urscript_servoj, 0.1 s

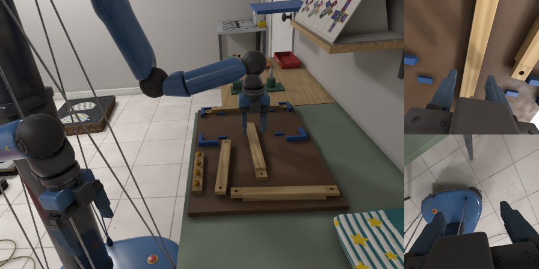R joints 10 -29 138 2 -100 -10, 278 -245 107, 15 0 -99, 0 -100 0, 94. L joints 13 12 94 0 -106 -83, 495 310 73, -1 0 -100, -94 -33 1, 50. Torso joints 731. Base. Camera 689 -564 555, -35 80 -48, 93 36 -9
servoj([0.1750, -0.5141, 2.4110, 0.0270, -1.7465, -0.1659]) # right
rq_move(0) # right
servoj([0.2211, 0.2062, 1.6324, -0.0050, -1.8448, -1.4553]) # left
rq_move(119) # left
set_torso([0.731])
set_base([0.000, 0.000, 0.0000])

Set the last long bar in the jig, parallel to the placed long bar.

servoj([0.1734, -0.5146, 2.4117, 0.0270, -1.7466, -0.1643]) # right
servoj([0.1580, 0.2110, 1.5823, 0.0000, -1.7982, -1.3909]) # left
